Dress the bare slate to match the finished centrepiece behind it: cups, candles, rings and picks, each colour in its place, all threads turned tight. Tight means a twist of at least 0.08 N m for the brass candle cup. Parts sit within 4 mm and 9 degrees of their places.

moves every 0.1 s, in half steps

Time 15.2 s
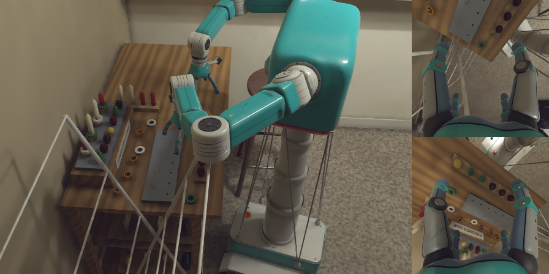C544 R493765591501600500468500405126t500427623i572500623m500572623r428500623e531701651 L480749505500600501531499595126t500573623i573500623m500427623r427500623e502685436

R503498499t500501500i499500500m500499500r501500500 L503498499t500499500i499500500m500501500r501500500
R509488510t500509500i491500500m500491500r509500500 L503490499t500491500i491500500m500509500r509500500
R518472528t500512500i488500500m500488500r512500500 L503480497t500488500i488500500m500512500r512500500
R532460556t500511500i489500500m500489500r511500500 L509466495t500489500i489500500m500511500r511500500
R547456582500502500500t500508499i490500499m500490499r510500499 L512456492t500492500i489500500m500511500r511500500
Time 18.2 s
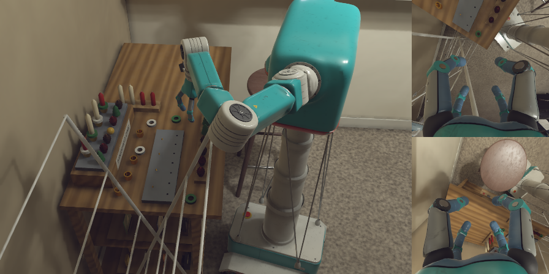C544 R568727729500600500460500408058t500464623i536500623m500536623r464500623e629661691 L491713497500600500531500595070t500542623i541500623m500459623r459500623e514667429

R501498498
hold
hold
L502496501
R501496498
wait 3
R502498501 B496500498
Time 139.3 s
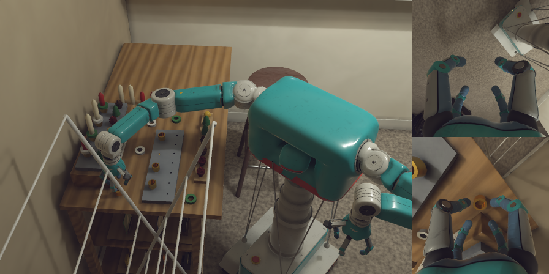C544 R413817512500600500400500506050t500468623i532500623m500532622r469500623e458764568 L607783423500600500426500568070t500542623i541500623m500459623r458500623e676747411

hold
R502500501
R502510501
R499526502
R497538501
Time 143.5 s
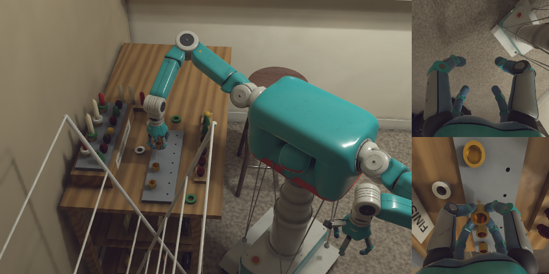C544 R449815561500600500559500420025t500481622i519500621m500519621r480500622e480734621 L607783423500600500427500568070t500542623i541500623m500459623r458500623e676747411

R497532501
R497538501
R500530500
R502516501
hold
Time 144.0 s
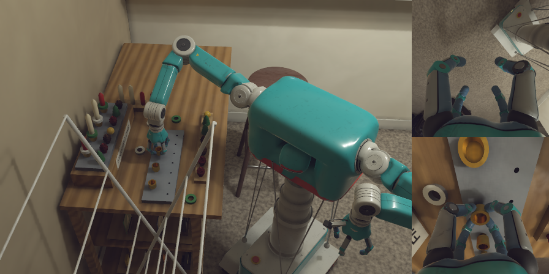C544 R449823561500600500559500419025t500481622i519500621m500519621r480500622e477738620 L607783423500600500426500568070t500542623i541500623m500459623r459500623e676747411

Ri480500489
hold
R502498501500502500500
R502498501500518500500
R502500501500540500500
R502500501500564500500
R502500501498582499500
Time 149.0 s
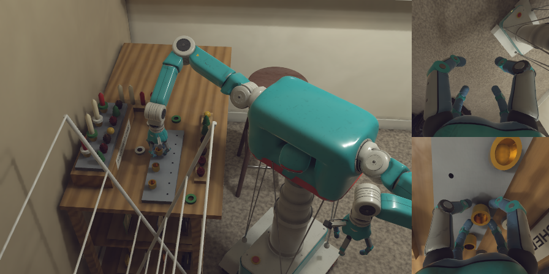C544 R449824561499600501411499545045t500471623i529500623m500529623r471500623e477739620 L607783423500600500426500568070t500542623i541500623m500459623r458500623e676747411

R502498501502390501500r499500500
R502498501502388501500
R500498500502388501500
R500498500503390499500
R501498503503390499500
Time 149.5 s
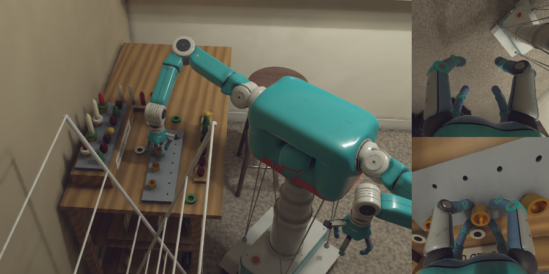C544 R449824561499600501416500446046t500470623i530500623m500530623r470500623e477739620 L607783423500600500426500568070t500542623i541500623m500459623r458500623e676747411

R502498501500390500500
R500496500500390500500
R500496500502390501500
R500498500502390501500
R502498501502390501500
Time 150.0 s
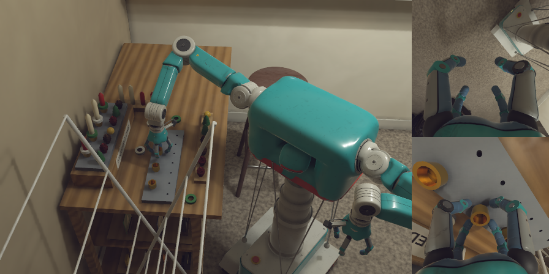C544 R449824561499600500504500400046t500470623i530500623m500530623r470500623e477739621 L607783423500600500426500568070t500542623i541500623m500459623r458500623e676747411

R502498501502388501500
R501498503500388500500
R499498502500390500500
R500496500502390501500
R502498501502390501500
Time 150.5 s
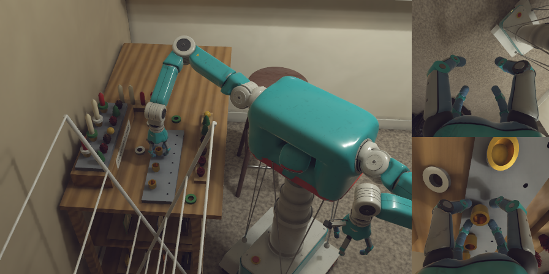C544 R449824561499600500588501453046t500470623i530500623m500530623r470500623e477739621 L607783423500600500426500568070t500542623i541500623m500459623r459500623e676747411

R502498501502390501500
R500498500502388501500
R500496500500388500500
R500496500500390500500
R500498500502390501500
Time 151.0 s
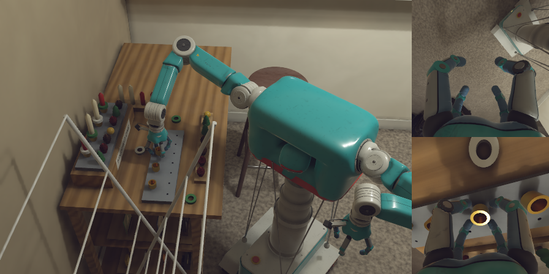C544 R449824561499600500586501552046t500470623i530500623m500530623r470500623e477739621 L607783423500600500426500568070t500542623i541500623m500459623r458500623e676747411

R502498501502390501500
R501498503500414500500
R501498503500458500500
hold
R500498500
hold
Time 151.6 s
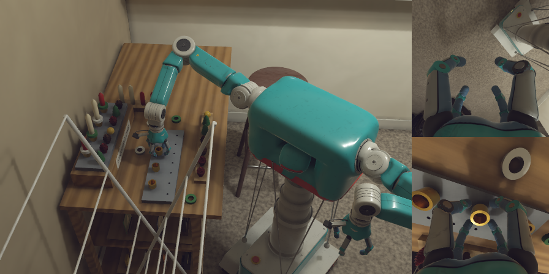C544 R449824561500600500551500586046t500470623i530500623m500530623r470500623e477739621 L607783423500600500426500568070t500542623i541500623m500459623r458500623e676747411

Rt500508500i492500500m500492500r508500500
Rt500502500i497500500m500497500r503500500
R500498500500506500500t500507497i489500496m500488496r511500496
R502498501500514500500t500504500i495500500m500495500r505500500
R502498501500538500500t500503501i497500501r503500501
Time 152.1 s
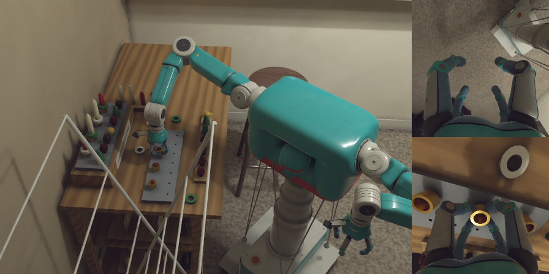C544 R449824561499600500558500582030t500478622i522500622m500521622r478500622e477739621 L607783423500600500426500568070t500542623i541500623m500459623r458500623e676747411

R502496501498574499500t500501502i504500502m500503502r501500502
R500498500498600499500t500502500i500500501m500500501
R499498502500610500500t500506497i490500496m500491496r509500496
R501498503500610500500t500512494i480500491m500481491r517500491
R502498501500610500500t500515492i477500487m500477487r522500487
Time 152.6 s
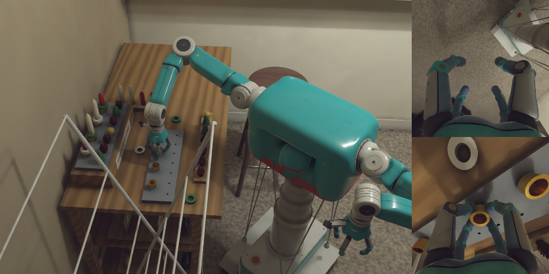C544 R449824561499600500600501501026t500480622i519500622m500519622r480500622e477739621 L607783423500600500426500568070t500542623i541500623m500459623r458500623e676747411

R502496501498610499500t500514493i480500489m500480489r521500488
R502496501497610501500m500480489
R502496501500610500500t500514493i480500489m500479489r522500488
R502494501500610500500i479500489
R501494503498610499500
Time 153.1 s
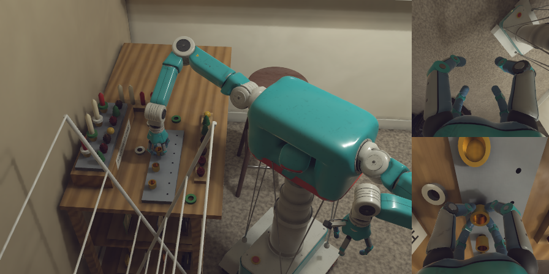C544 R449824561499600500552501415025t500480622i519500622m500519622r480500622e477739621 L606783423500600500426500568070t500542623i541500623m500459623r458500623e676747411

R501496503498610499500
R501496503498610499500
R501494503500610500500
R501494503500612500500
R502496501498612499500
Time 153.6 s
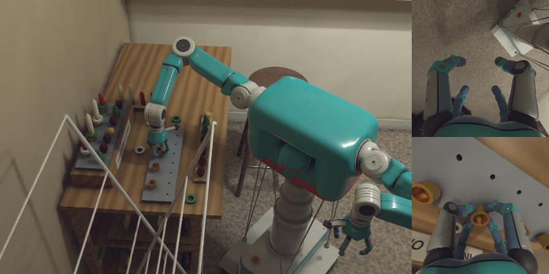C544 R449824561499600501453500412025t500480622i519500622m500519622r480500622e477739621 L606783423500600500426500568070t500542623i541500623m500459623r458500623e676747411

R501494503498610499500
R501494503498610499500
R502494501500610500500
R502494501500610500500
R502494501498610499500
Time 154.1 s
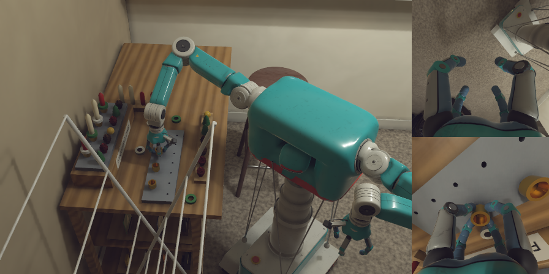C544 R449824561500600501400500495025t500480622i519500622m500519622r481500622e477740621 L606783423500600500426500568070t500542623i541500623m500459623r458500623e676747411

R502494501498610499500
R502494501498610499500m499479488r521499489
R502494501500610500500i479499489m499479489r521499489
R502494501500610500500i479499489m499479489r521499489
R502494501497612501500i479499489m499479489r521499489
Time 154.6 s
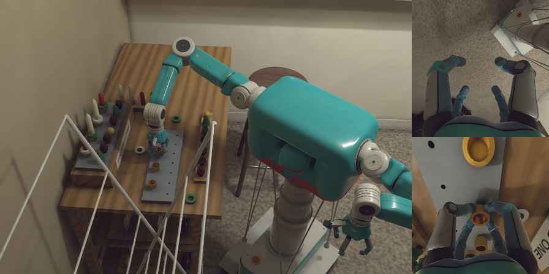C544 R449824561500600500444500583025t500480622i519500622m500519622r481500622e477740621 L607783423500600500426500568070t500542623i541500623m500459623r458500623e676747411

R502494501497612501500i479499489m499479489r521499489
R502494501500610500500i479499489m498479489r521499489
R502494501500584500500i479499489m498479489r521499489
R502494501500542500500i479499489m498479489r520499489
Rt500511495i483499491m498483491r517499491
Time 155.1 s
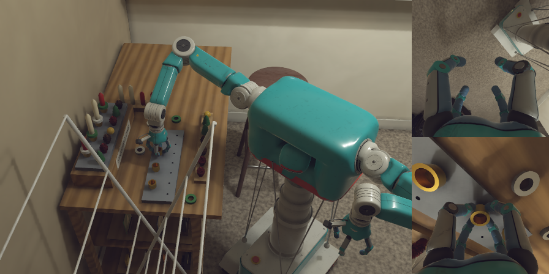C544 R449824561500600500512500599025t500480622i519500622m500519622r481500622e477739621 L607783423500600500426500568070t500542623i541500623m500459623r458500623e676747411

Rt500509496i486499493m498486493r514499493
Ri486499493m498486493r514499493
Ri486499494m498486494r514499494
Ri486499494m498486494r514499494
R502492501i486499493m498486493r514499493
Rt500509496i486499493m498486493r514499493
Ri485499493m498485493r515499493
Rt500511494i483499491m498483491r517499491
Rt500513494i481499490m498481490r519499490
Rt500510495i484499492m498485492r515499492
Rt500503499i495500498m499495498r505500498
R502492501500498500500t500499500i501500500m500501500r499500500
R502492501500492500500t500498500i502500500m500502500r498500500
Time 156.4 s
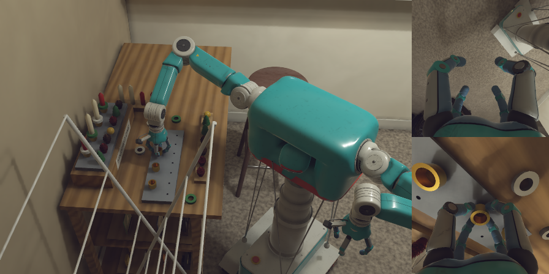C544 R449824561500600500510500600029t500478623i521500623m500521623r479500622e477739621 L607783423500600500426500568070t500542623i541500623m500459623r458500623e676747411

R502494501500482500500t500497500i503500500m500503500r497500500
R502498501500444500500t500496500i504500500m500504500r496500500
R502498501500404500500t500495500i506500500m500507500r493500500
R502498501500384500500t500495500
R502498501502380501500i504500500
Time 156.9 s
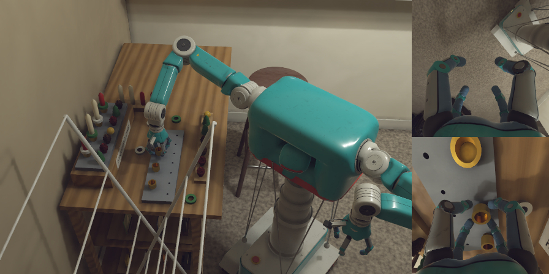C544 R449823561500600500440500580042t500472622i527500623m500527623r473500622e477739621 L607783423500600500426500568070t500542623i541500623m500459623r458500623e676747411

R500498500502382501500t500498501r498500501
R500498500500382500500
R499498502500380500500m500501500
R501498503502380501500
R502498501502382501500
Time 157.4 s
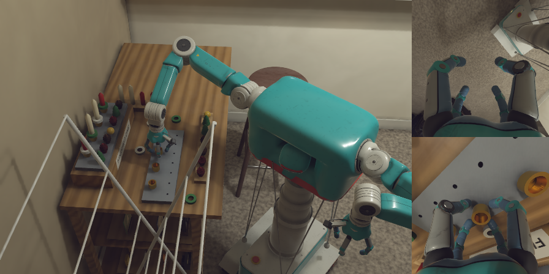C544 R449824562499600501402499482045t500471623i529500623m500529623r471500623e477739621 L607783423500600500426500568070t500542623i541500623m500459623r458500623e676747411

R502498501500382500500
R500498500500380500500
R500496500502380501500
R500498500502382501500
R502498501502382501500
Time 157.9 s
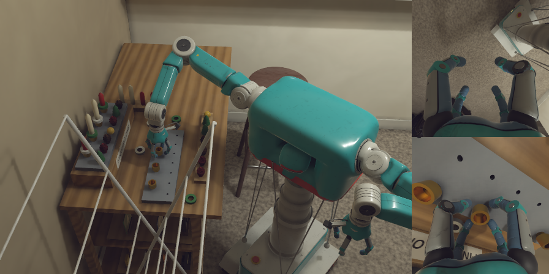C544 R449824561499600501473500404045t500471623i529500623m500529623r471500623e477739621 L607783423500600500426500568070t500542623i541500623m500459623r458500623e676747411

R502498501502382501500
R500496500500380500500
R500498500500380500500
R501498503502382501500
R501498503502382501500
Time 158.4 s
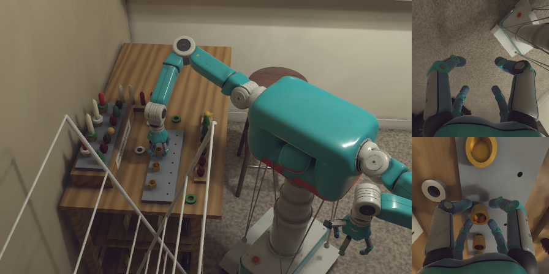C544 R449824561499600500575501434045t500471623i529500623m500529623r471500623e477739621 L607783423500600500426500568070t500542623i541500623m500459623r458500623e676747411

R500496500502380501500
R500496500500380500500
R502498501500380500500
R502498501501382503500
R500498500501382503500
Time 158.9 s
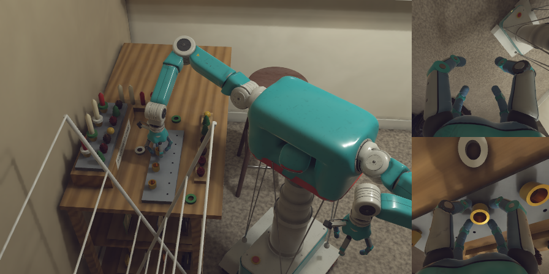C544 R449824561499600500593501538045t500471623i529500623m500529623r471500623e477739621 L607783423500600500426500568070t500542623i541500623m500459623r459500623e676747411

R499498502502380501500
R499498502500388500500
R502496501500430500500
hold
R500498500500496500500
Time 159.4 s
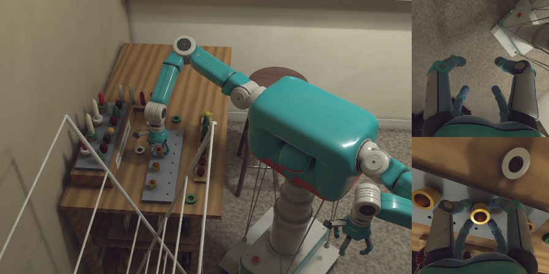C544 R449823561499600500551501586045t500471623i529500623m500529623r471500623e477739621 L607783423500600500426500568070t500542623i541500623m500459623r458500623e676747411

hold
hold
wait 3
R500500500
hold
hold
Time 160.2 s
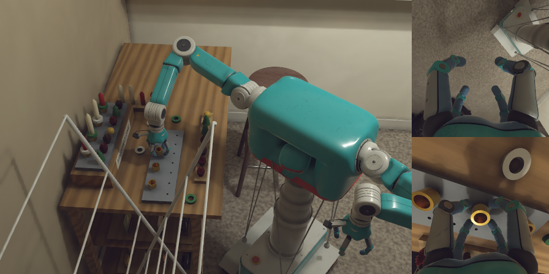C544 R449824561499600500551501586045t500471623i529500623m500529623r471500623e477739621 L607783423500600500426500568070t500542623i541500623m500459623r458500623e676747411

hold
Rt500506500i493500501m500493501r506500500
R502498501500504500500i490500501m500490501
R502498501500510500500t500506500i495500500m500495500
R501498503500522500500t500506500i495500500m500494500r506500500
R499498502500556500500t500503499i495500498m500495498r505500499
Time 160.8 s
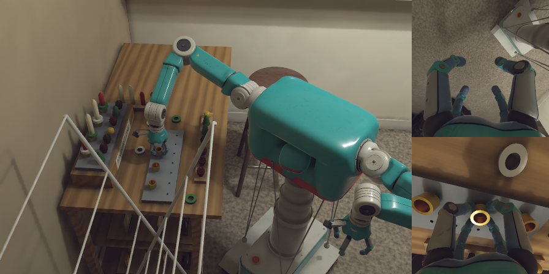C544 R449824561499600500562501578029t500478624i522500624m500521624r478500623e477739621 L607783423500600500426500568070t500542623i541500623m500459623r458500623e676747411

R500498500498590499500t500508496i487500495m500487495r512500495
R500498500498606499500t500510495i485500493m500485493r513500493
R502496501500610500500t500508497i487500495m500488495r511500495
R502496501500610500500t500508497i486500494m500487494r512500495
R500496500498610499500t500510496i485500493m500485493r514500494
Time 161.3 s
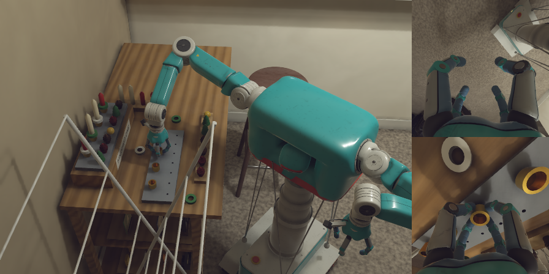C544 R449824561499600500600501490026t500479623i520500623m500519623r480500622e477740621 L607783423500600500426500568070t500542623i541500623m500459623r458500623e676747411

R500496500498610499500t500511495i483500492m500484492r515500493
R500496500498610499500i484500492
R502496501498610499500t500510495r514500493
R501496503500610500500
R501496503500610500500i485500493m500485493r514500494
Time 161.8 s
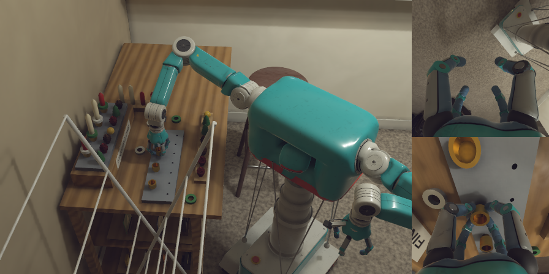C544 R449824561499600500543501410026t500480622i519500623m500519623r480500622e477740621 L607783423500600500426500568070t500542623i541500623m500459623r459500623e676747411

R501494503498610499500
R501494503498610499500i484500492m500484492r515500493
R501496503498612499500
R501496503500612500500
R501494503500610500500
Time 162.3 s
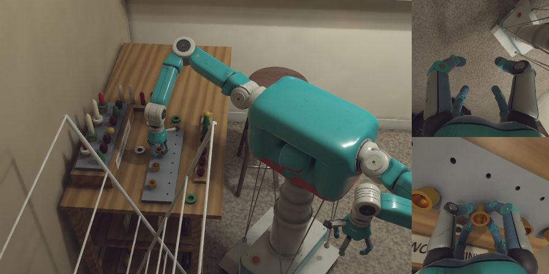C544 R449824561499600500444500417026t500480622i519500623m500519623r480500623e477740621 L607783423500600500426500568070t500542623i541500623m500459623r458500623e676747411

R501494503498610499500
R501494503498610499500
R501494503498610499500
R502494501498610499500
R502494501500610500500
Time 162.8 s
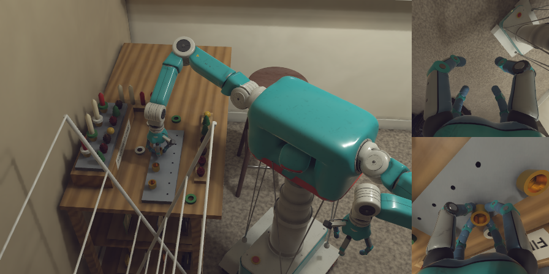C544 R449824561499600500400499506026t500480622i519500623m500519623r480500622e477740621 L607783423500600500426500568070t500542623i541500623m500459623r458500623e676747411

R502494501500610500500
R502494501498610499500
R502494501498610499500
R502494501498610499500
R502494501498610499500
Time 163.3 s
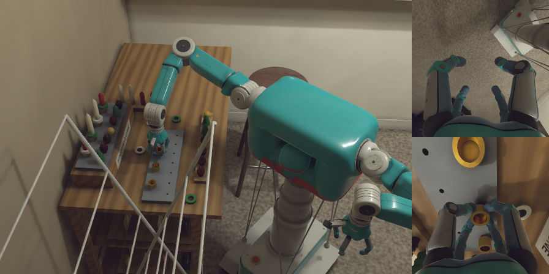C544 R449824561500600500454500589026t500480622i519500623m500519623r480500622e477740621 L607783423500600500426500568070t500542623i541500623m500459623r458500623e676747411

R502494501498610499500i483500492m499483492
R502494501500602500500
R502494501500564500500
R502494501499524502500
hold
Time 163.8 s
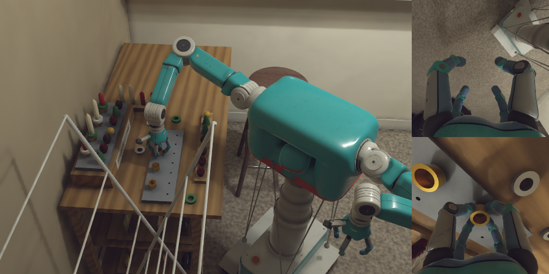C544 R449824561499600500512500599026t500480622i520500623m500519623r480500622e477740621 L607783423500600500426500568070t500542623i541500623m500459623r458500623e676747411

R502494501500500500500
Rt500508497i487500494m500487494r512500495
R502494501500498500500t500503499i495500498m500496498r504500498
R502494501500496500500t500499500i501500500m500501500r499500500
R502494501500492500500t500498500i502500500m500502500r498500500
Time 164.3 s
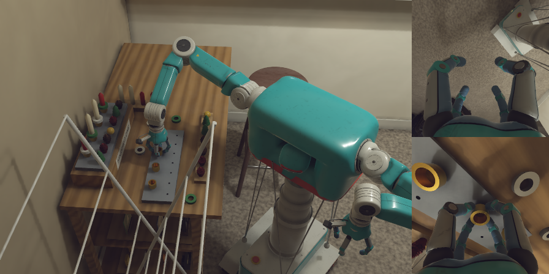C544 R449824561500600500510500600029t500478623i521500623m500521623r479500623e477740621 L607783423500600500426500568070t500542623i541500623m500459623r458500623e676747411

R502496501500482500500t500497500i503500500m500503500r497500500
R502496501500446500500t500496500i504500500m500504500r496500500
R500498500502410501500t500495500i506500500m500507500r494500500
R500498500502394501500
R502498501500390500500
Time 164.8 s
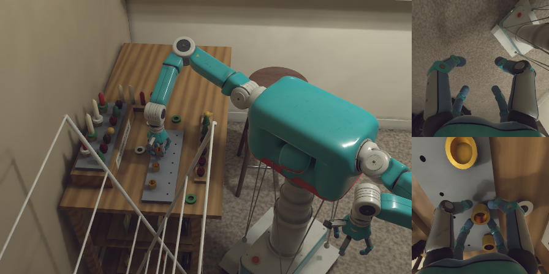C544 R449824561500600500444499583041t500472623i527500623m500527623r473500623e477740621 L607783423500600500426500568070t500542623i541500623m500459623r459500623e676747411

R502498501500390500500t500499500i502500500r498500500
R502498501502390501500t500499500
R500498500502390501500
R500498500500390500500
R499498502500390500500
